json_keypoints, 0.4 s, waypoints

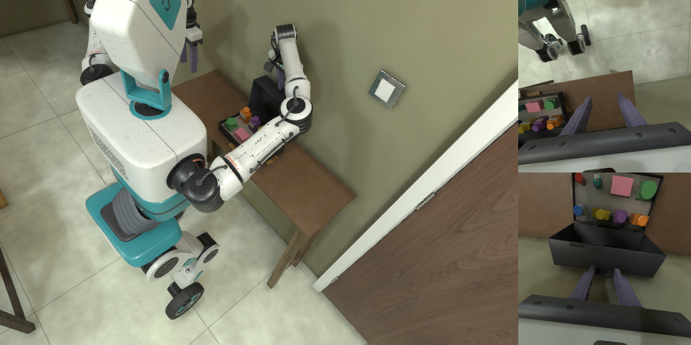R 610 -30 207, 30 -2 -96, 8 100 0, 44. L 406 306 198, 0 0 -100, 7 100 0, 60. Base. Camera -204 -559 980, 48 33 -81, 71 -69 14
{"right": {"points": [575.0, -27.0, 321.8, 608.0, -61.4, 207.1, 612.9, 2.2, 207.2]}, "left": {"points": [406.4, 305.6, 318.2, 409.2, 345.5, 198.3, 403.3, 265.9, 198.2]}, "base": [0.0, 0.0, 0.000]}

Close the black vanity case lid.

{"right": {"points": [572.0, -26.7, 322.0, 605.2, -59.1, 207.4, 609.8, 0.5, 207.4]}, "left": {"points": [406.6, 305.5, 318.3, 409.3, 345.5, 198.3, 403.4, 265.9, 198.2]}}
